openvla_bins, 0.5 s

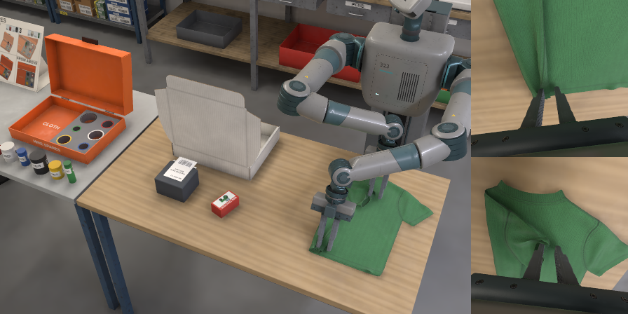R 496 129 1882, -8 88 47, 89 28 -35, 24. L 288 283 1717, -13 91 39, 89 28 -35, 24. Base. Camera 2183, -3 -75 -66

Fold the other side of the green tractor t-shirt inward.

136 130 121 128 128 128 49 143 131 121 128 128 128 53 128 128 128
